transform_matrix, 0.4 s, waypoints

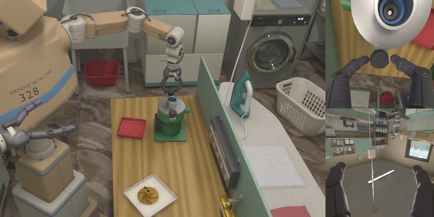R 363 -210 620, 23 97 -7, -97 24 4, 126, tips 0 -74 146, 0 74 147. L 349 583 201, 0 0 -100, -69 -72 0, 41, tips 0 29 146, 0 -28 146. Base. Camera 926 -704 1226, -34 70 -63, 88 47 5
right matrix: -0.056 -0.971 0.234 0.363 -0.059 0.237 0.970 -0.210 -0.997 0.040 -0.071 0.620; gripper: 0.126; thumb: 0.000 -0.074 0.146; index: 0.000 0.074 0.147
left matrix: 0.720 -0.694 -0.002 0.349 -0.694 -0.719 -0.002 0.583 -0.001 0.003 -1.000 0.201; gripper: 0.041; thumb: 0.000 0.029 0.146; index: 0.000 -0.028 0.146
base: 0.000 0.000 0.000

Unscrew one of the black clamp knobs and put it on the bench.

right matrix: -0.055 -0.971 0.235 0.363 -0.059 0.238 0.970 -0.210 -0.997 0.040 -0.070 0.620
left matrix: -0.105 -0.994 -0.005 0.349 -0.994 0.105 0.000 0.583 0.001 0.005 -1.000 0.201; gripper: 0.042; index: 0.000 -0.029 0.146
